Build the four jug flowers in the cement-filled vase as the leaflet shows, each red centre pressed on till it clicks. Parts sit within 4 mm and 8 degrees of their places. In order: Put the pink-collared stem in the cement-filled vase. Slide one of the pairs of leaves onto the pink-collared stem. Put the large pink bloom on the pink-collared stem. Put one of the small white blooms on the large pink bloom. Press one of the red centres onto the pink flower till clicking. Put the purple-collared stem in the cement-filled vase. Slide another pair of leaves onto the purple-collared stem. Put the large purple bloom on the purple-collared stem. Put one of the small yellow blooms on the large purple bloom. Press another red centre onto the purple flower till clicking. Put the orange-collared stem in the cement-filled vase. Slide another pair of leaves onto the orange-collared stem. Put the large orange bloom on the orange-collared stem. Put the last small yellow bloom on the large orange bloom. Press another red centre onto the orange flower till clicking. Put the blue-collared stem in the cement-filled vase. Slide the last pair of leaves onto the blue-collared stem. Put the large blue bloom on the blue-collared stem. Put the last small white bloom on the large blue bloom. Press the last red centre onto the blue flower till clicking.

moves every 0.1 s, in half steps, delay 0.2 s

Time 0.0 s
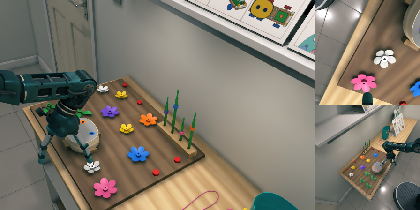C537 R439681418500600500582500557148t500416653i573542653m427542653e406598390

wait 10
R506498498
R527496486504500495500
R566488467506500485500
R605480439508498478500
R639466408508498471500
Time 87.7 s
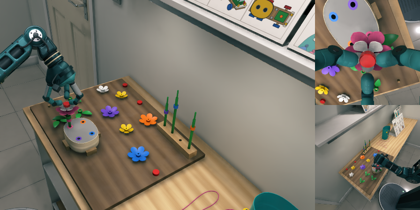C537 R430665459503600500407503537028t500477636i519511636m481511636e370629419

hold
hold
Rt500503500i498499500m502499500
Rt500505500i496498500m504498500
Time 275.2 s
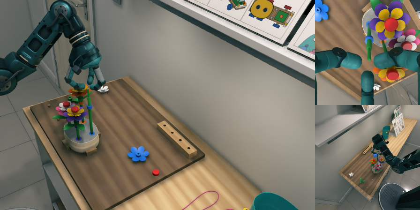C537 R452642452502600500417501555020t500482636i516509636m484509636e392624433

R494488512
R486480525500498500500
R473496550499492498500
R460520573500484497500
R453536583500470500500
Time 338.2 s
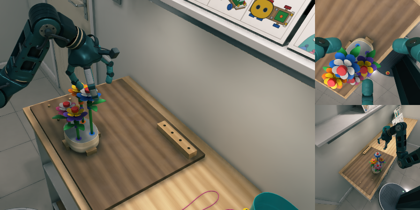C537 R463626429517598504427515433085t500448653i544525652m456525652e396624418

R520480457t500484500i516509499m484509499
R509490478t500481500i516509500m484509500
R502496493t500489500
Rt500493500
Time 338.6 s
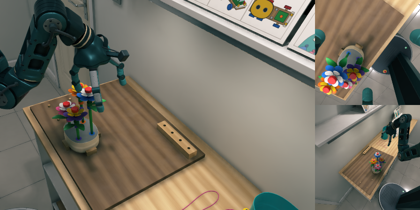C537 R469620416515599500422512438132t500426653i564537653m436537653e408618412

Rt500496499
Rt500499500
hold
Rt500501500
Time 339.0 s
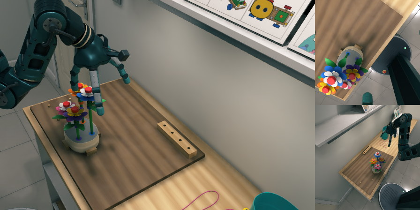C537 R469619416515599500423511438148t500415653i573542653m427542653e409618411

hold
hold
hold
hold
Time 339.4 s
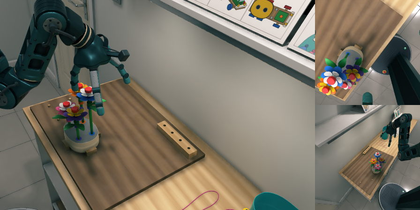C537 R469619416515599500423511438148t500416653i573542653m427542653e409618411

hold
hold
hold
hold
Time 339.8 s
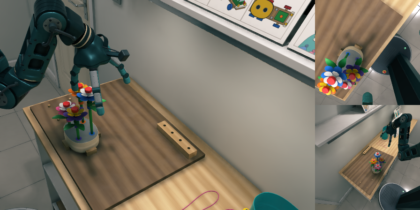C537 R469619416515599500423511438148t500416652i573542653m427542653e409618411

done
